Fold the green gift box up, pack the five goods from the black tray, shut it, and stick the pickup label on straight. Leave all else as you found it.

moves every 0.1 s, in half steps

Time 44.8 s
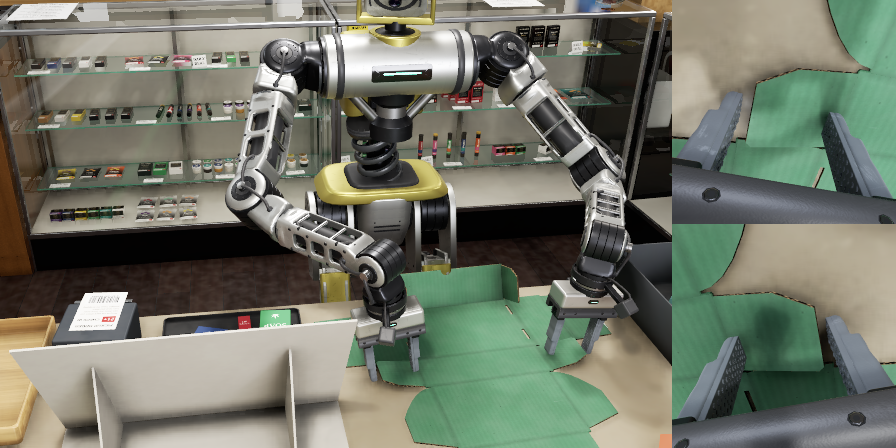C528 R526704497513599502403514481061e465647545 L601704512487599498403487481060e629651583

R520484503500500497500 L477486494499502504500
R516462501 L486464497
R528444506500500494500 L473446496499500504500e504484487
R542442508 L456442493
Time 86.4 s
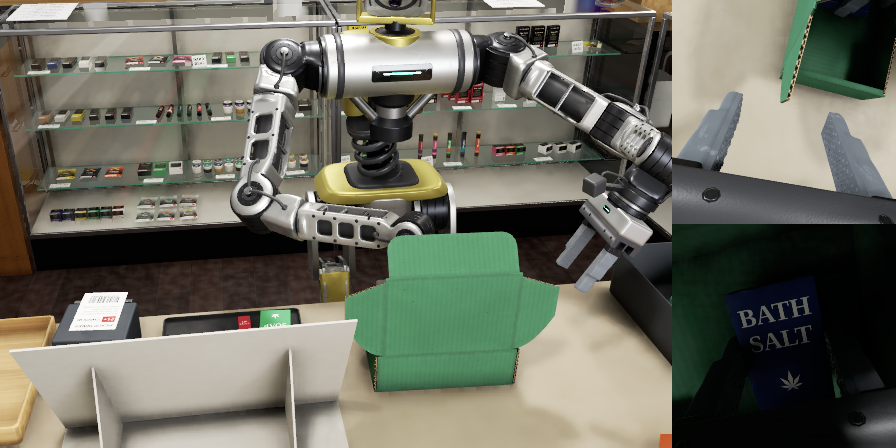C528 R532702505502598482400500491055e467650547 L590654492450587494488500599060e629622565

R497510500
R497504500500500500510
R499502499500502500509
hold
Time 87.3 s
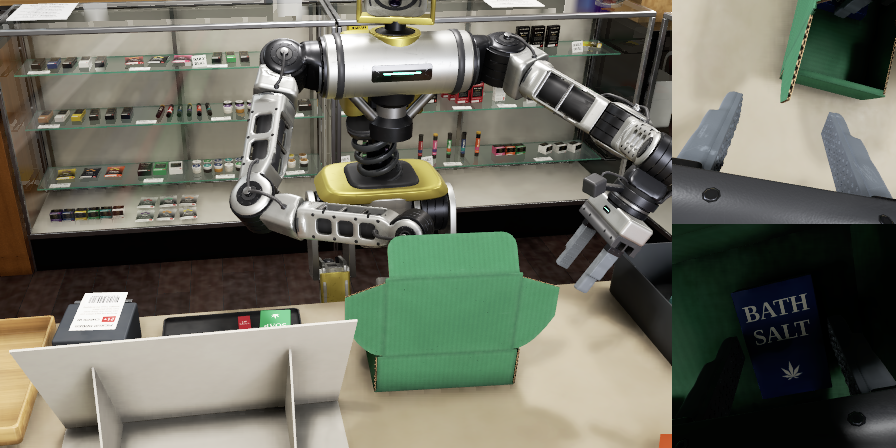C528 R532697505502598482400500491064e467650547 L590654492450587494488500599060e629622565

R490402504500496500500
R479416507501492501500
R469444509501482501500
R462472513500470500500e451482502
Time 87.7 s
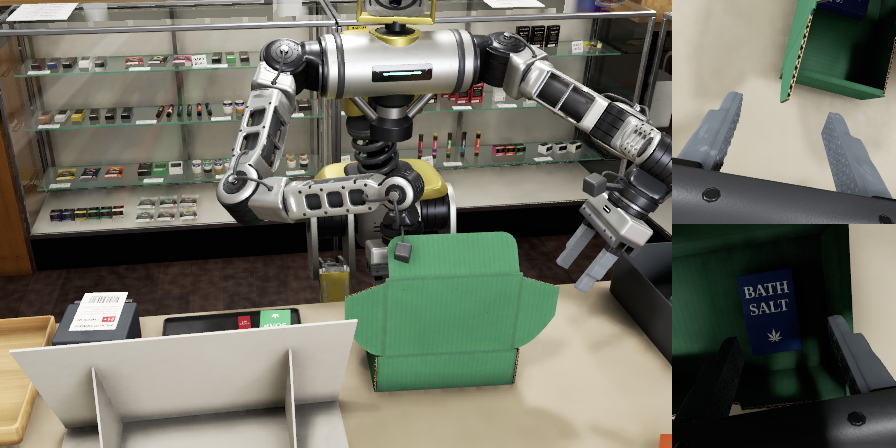C528 R527682507503598483402500481064e462644544 L590654492450587494488500599060e629622565

R455490514500464500500
R451498516500464500500
R448500519501464501500
R448500519501464501500
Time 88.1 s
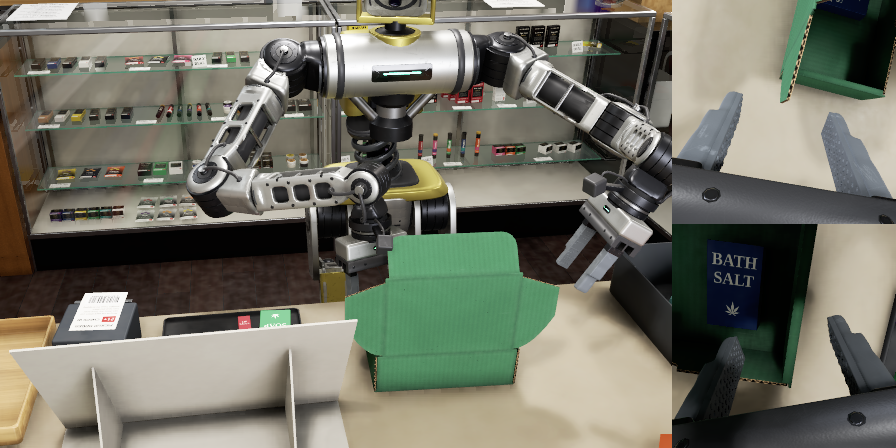C528 R516680511508598484411500454064e449642547 L590654492450587494488500599060e629622565

R446500517500464500500
R446500517500466500500
R446500517500466500500
R449502517501464499500
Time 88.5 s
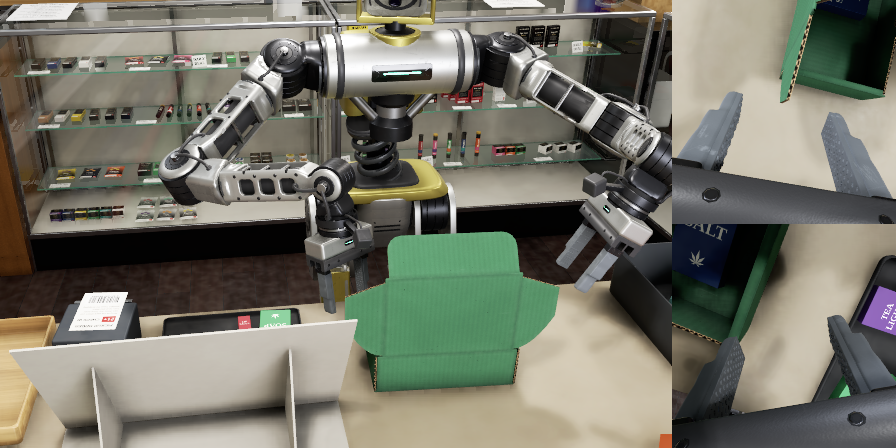C528 R504681514512598486427500432064e435639553 L590654492450587494488500599060e629622565

R448506519503464500500
R446506517501464501533
R446508514500464500500
R448510516500464500500
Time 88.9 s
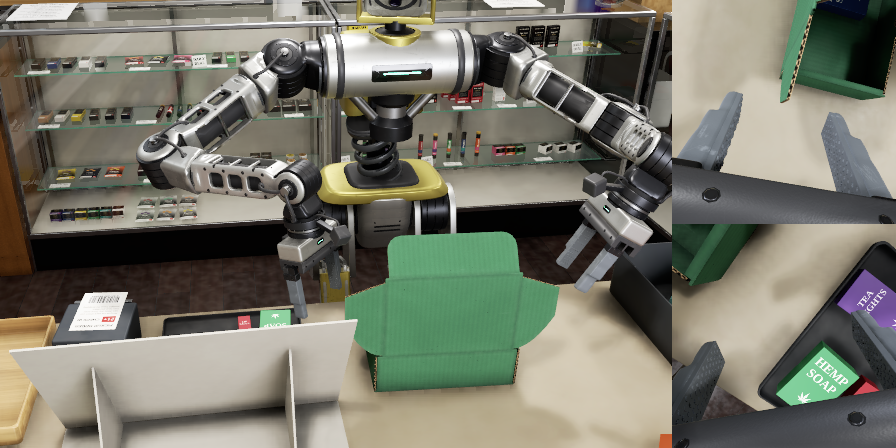C528 R492682518515598491448500414097e424635560 L590654492450587494488500599060e629622565

R448512516500464500500
R448512516500464500500
R446512514500464500500
R446512514500464500500
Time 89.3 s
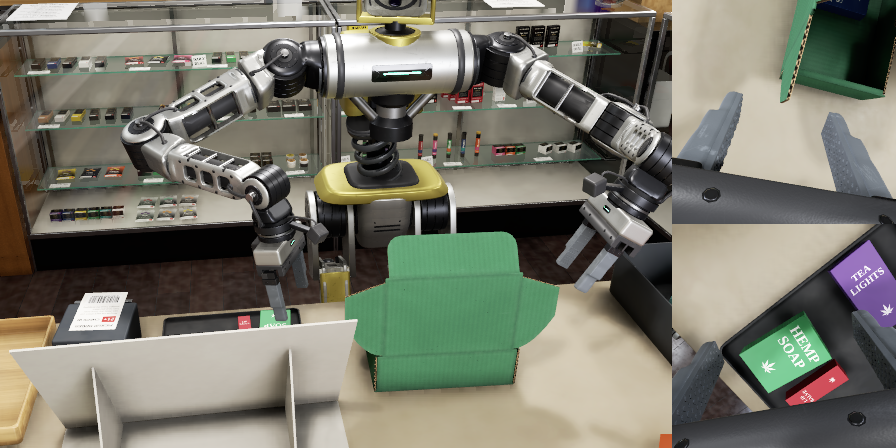C528 R480685521517598495474500404097e416630568 L590654492450587494488500599060e629622565

R446512514500466500500
R446512517500466500500
R446512517500464500500
R449510514500466500500
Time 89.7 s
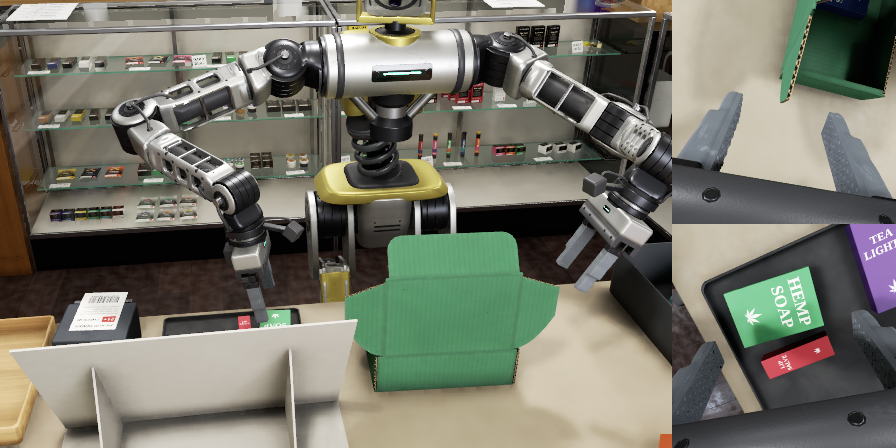C528 R469687524518598500500500400097e410624576 L590654492450587494488500599060e629622565

R469506509500480500500
hold
hold
hold
hold
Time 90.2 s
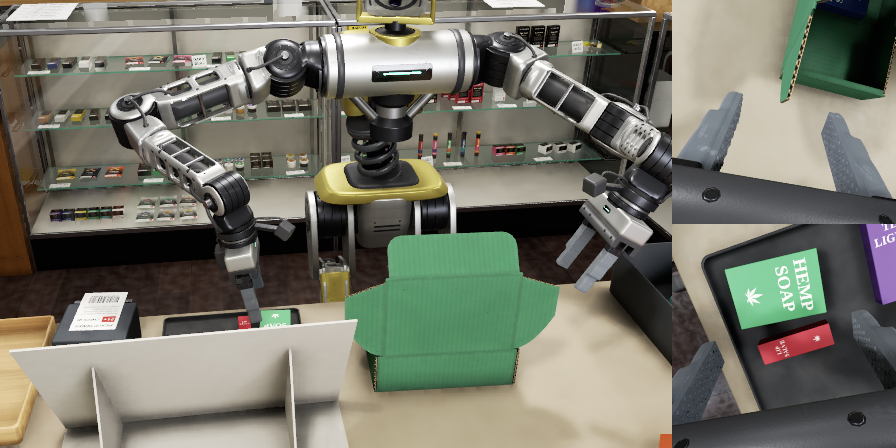C528 R466688525518598501506500400097e409622578 L590654492450587494488500599060e629622565

R530520501
R555540504
R541552504
R513552501
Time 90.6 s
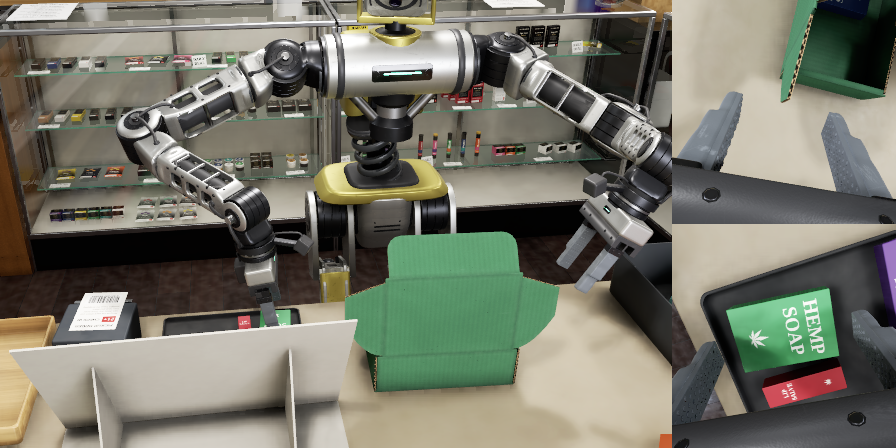C528 R474697526518598501506500400097e412629574 L590654492450587494488500599060e629622565

R500538500
R499522499
hold
R500502500
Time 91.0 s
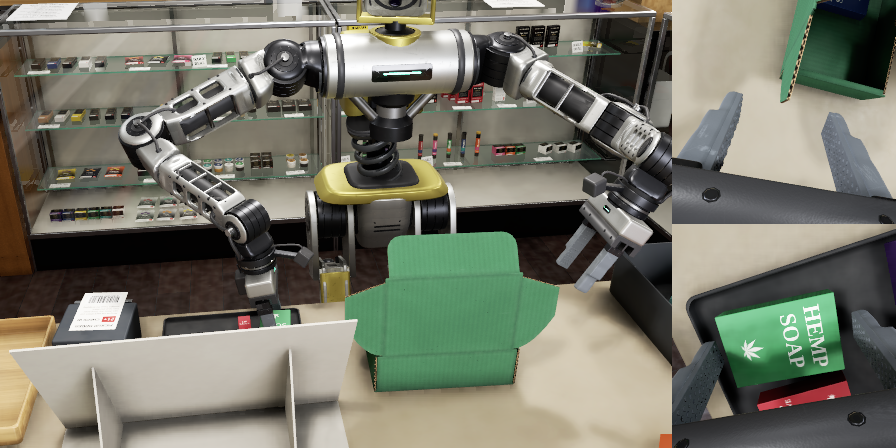C528 R474701526518598501506500400097e413631574 L590654492450587494488500599060e629622565

R499500501499500501460
R499500501499500501460
R500500500500500500460
R501500499500500500490
R500500500500500500490
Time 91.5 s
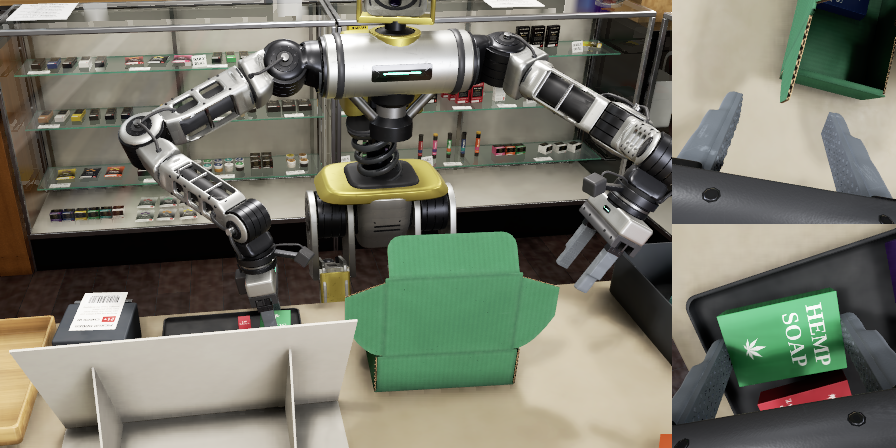C528 R474701526518598501506500400080e413631574 L590654492450587494488500599060e629622565

R500500500500500500490
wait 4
R507458499500502500500
R517420494500506500500
R534426486500520500500e507486476
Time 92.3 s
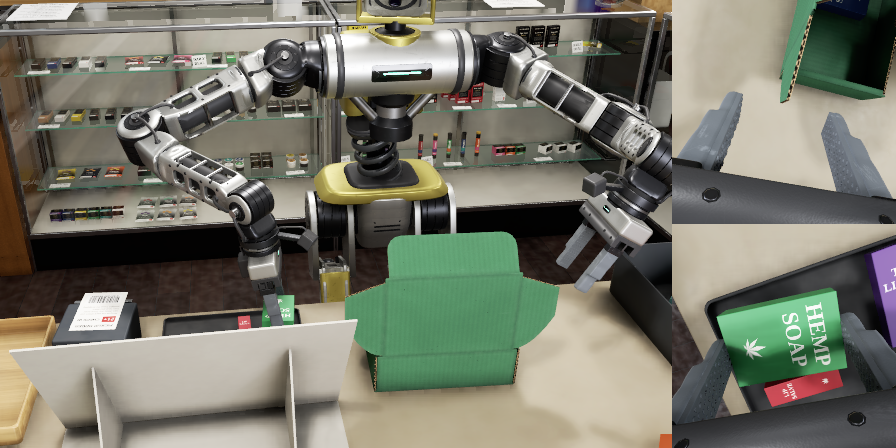C528 R476690525518598500502499400080e413629573 L590654492450587494488500599060e629622565

R548456480500532500500
R559470477501536499500
R562474477500538500500
R562476477500538500500
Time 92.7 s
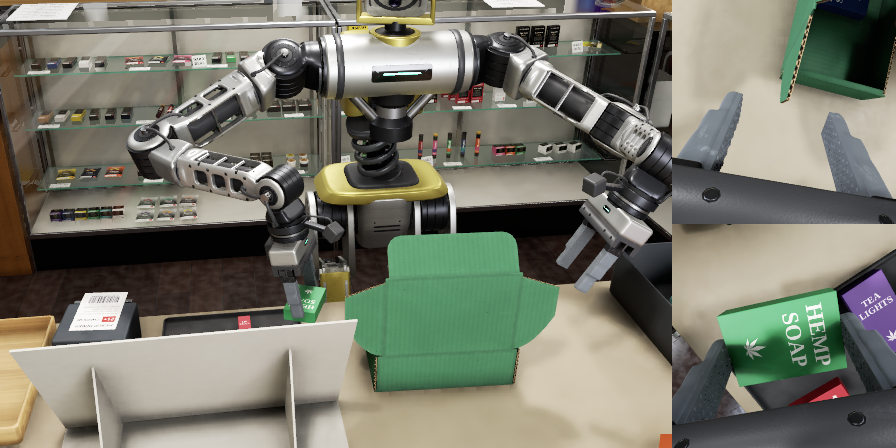C528 R489684520517598495474500404080e419632565 L590654492450587494488500599060e629622565

R564476476500538500500
R565480477500538500500
R565486480500538500500
R565490483499538499500
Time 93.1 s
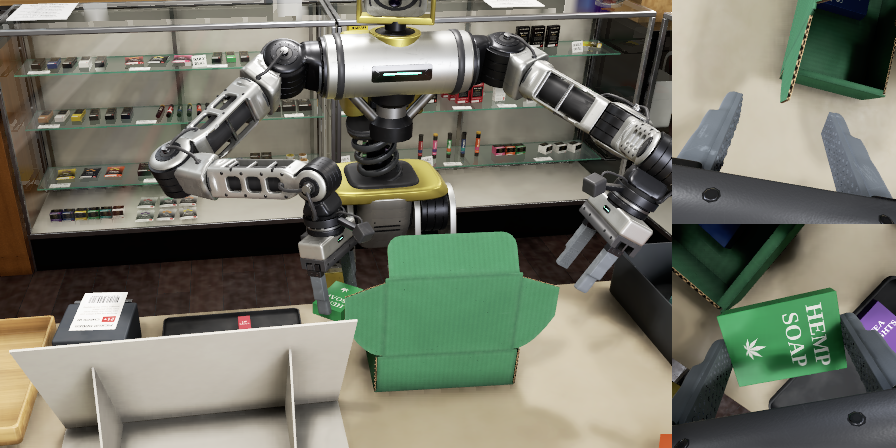C528 R504680515515598491447500415080e431636555 L590654492450587494488500599060e629622565

R568496486499538499500
R569498487500536500500
R569498487500538500500
R569500487500538500500
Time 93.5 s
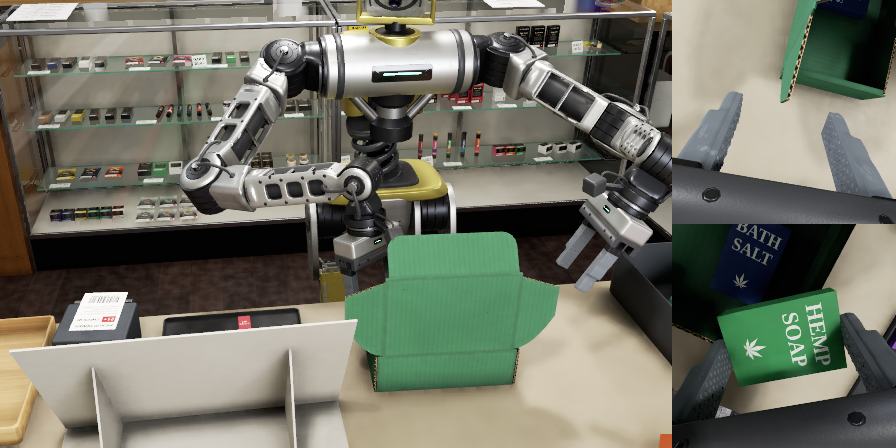C528 R519679513512598487425500434080e445640548 L590654492450587494488500599060e629622565

R568500486500538500500
R568498486499538499500
R569498487499538499500
R569500487500536500500
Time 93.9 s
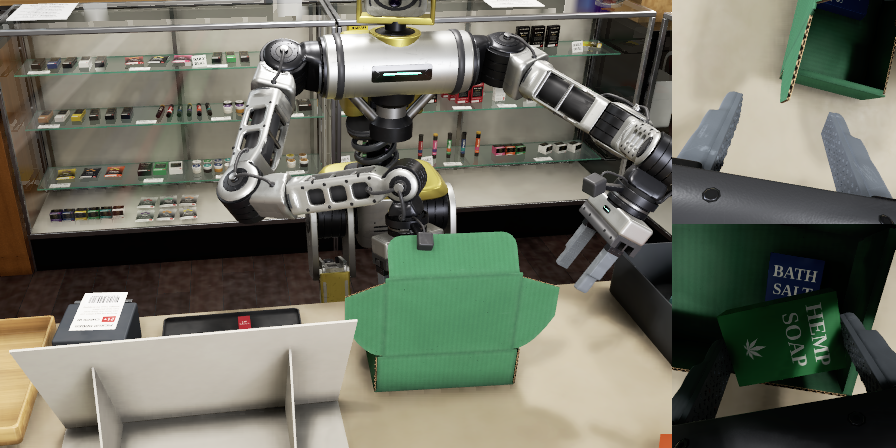C528 R534679510507598484409500458080e462643543 L590654492450587494488500599060e629622565

R568500489500536500500
R568500489499538499500
R565506489499536499500
R557530491500528500500
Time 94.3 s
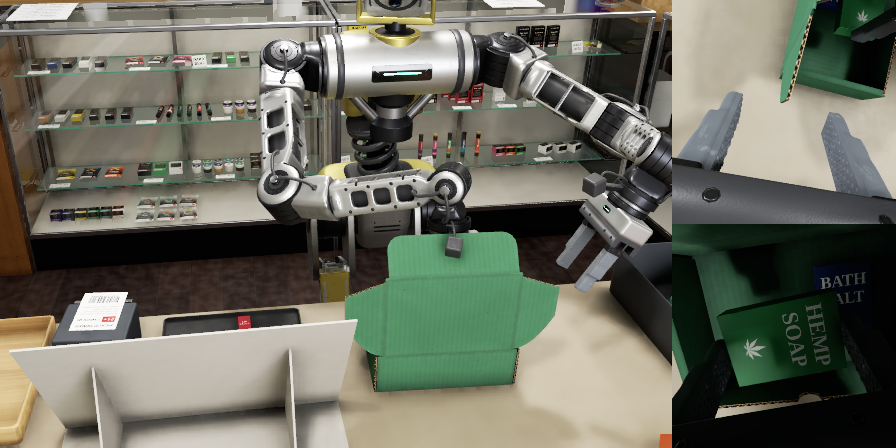C528 R549681508503598483401500485080e480643542 L590654492450587494488500599060e629622565

R544558496500518500500
R527584499499508499500e525522517
R511596500499502499500e510526518
R503570500
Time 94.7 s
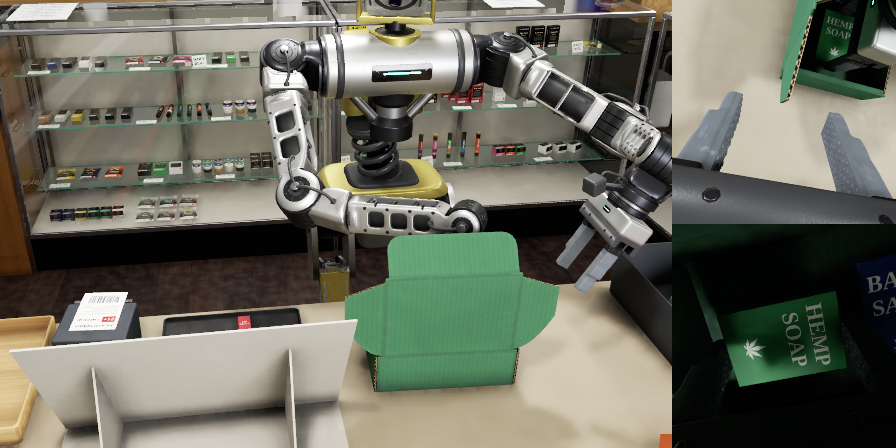C528 R554699507501598482400500491080e487647545 L590654492450587494488500599060e629622565

R500534500
R500510500
R499504501500500500510
R499502501500500500509
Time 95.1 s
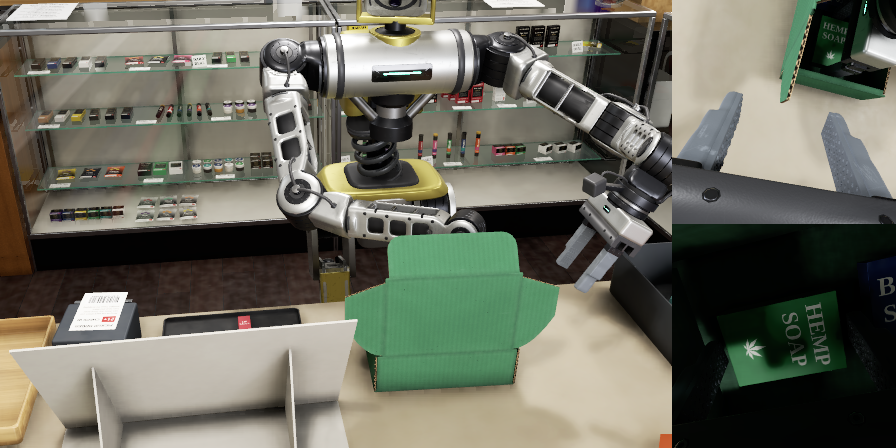C528 R554701507502598482400500491089e487648546 L590654492450587494488500599060e629622565

hold
R500500500
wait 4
R501498499
hold
hold
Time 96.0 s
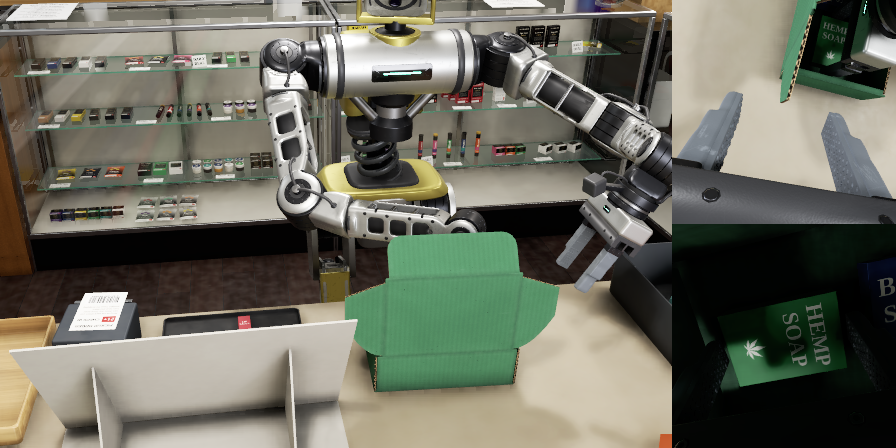C528 R554701507502598482400500491089e487648546 L590654492450587494488500599060e629622565

hold
R500454500
R497410500
R483406500500492500500
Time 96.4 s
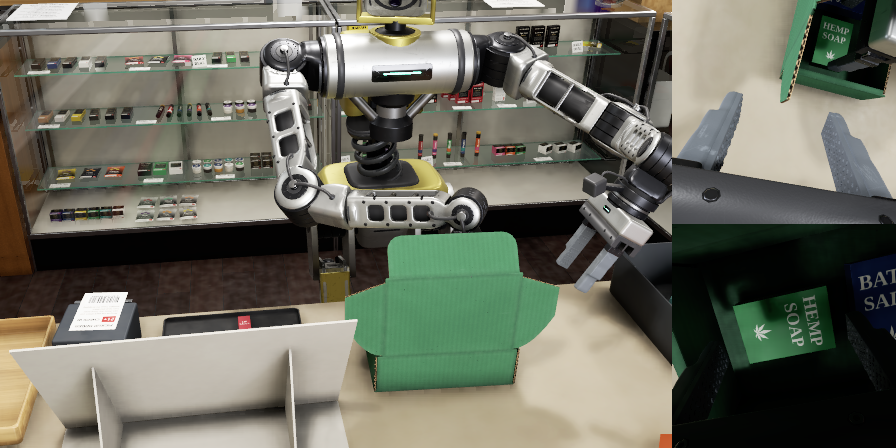C528 R554689507502598482401500490089e487645544 L590654492450587494488500599060e629622565

R466428497501484501500
R452458494501476501500
R445482496500466500500
R438494494500462500500
